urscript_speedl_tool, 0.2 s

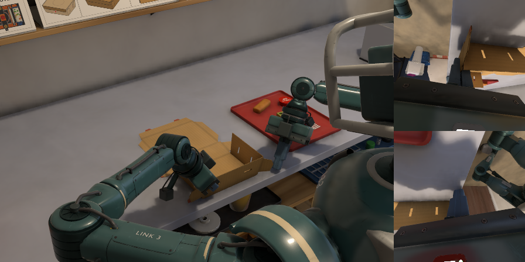R 215 768 1013, -30 84 -45, 83 0 -55, 0. L 39 749 906, 42 81 42, -54 -15 83, 1. Base. Camera 789, 0 55 84, 100 0 0

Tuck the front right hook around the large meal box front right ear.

speedl(in_tool([-0.028, 0.089, 0.028, 0.24, 0.00, 0.37]), a=5) # right
rq_move(254) # right
speedl(in_tool([0.000, 0.000, 0.000, 0.00, 0.00, 0.00]), a=5) # left
rq_move(254) # left
set_base([0.000, 0.000, 0.00])
